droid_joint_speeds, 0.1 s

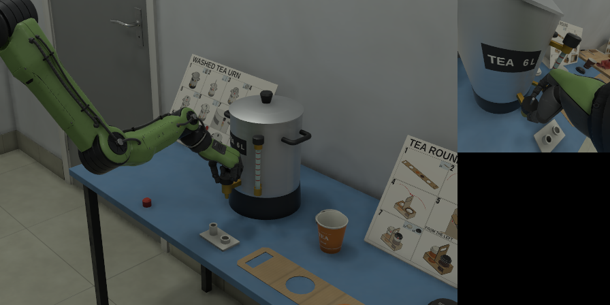R joints 3 33 83 -64 84, 484 -475 134, 25 7 -97, 29 -96 0, 19, tips 10 23 125, 19 68 125, 6 45 69, -10 42 62. Torso joints 838. Base. Camera -993 -1206 1026, 80 40 -44, 44 -90 -1

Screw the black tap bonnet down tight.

[0.00, 0.00, 0.00, 0.00, 0.00, 0.95, -0.009, -0.082, 0.009, -0.018, 0.079, 0.015, 0.000, 0.000, 0.000, 0.000, 0.000, 0.000, 0.000, 0.000, 0.000, 0.00]
